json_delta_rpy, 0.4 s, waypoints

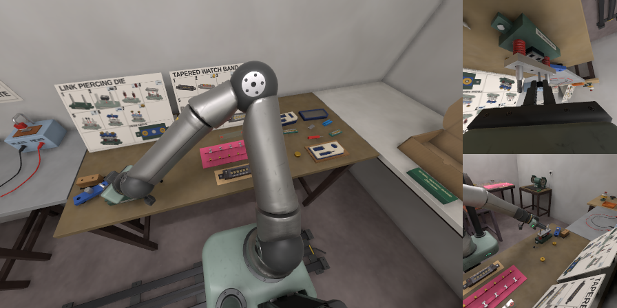R 343 477 97, 45 68 -57, -84 55 0, 11. Base. Camera 6 133 585, 60 -14 -79, -23 -97 0

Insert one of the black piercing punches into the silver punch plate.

{"arm": {"position": {"x": -0.8, "y": 0.3, "z": -15.6}, "grip": 0.00}, "base": {"forward": 0.0, "left": 0.1, "turn_left": 0.0}}
